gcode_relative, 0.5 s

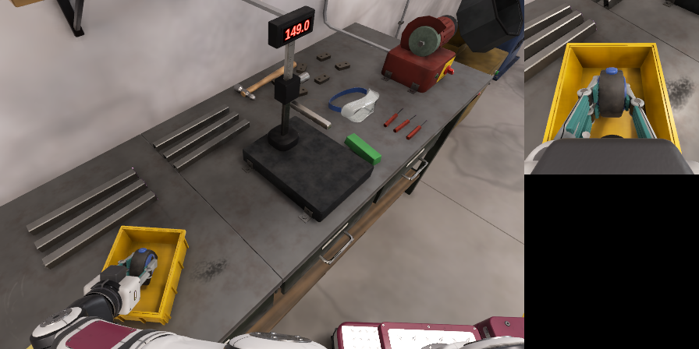R 958 -212 11, -2 -74 -67, -100 4 -1, 31. Camera 669 47 662, 3 -63 -77, -100 -4 -1

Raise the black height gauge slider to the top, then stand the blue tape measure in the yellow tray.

G91 G1 X-0.5 Y-0.2 Z-21.9 A0.1 B-0.2 C0.0 S21.6
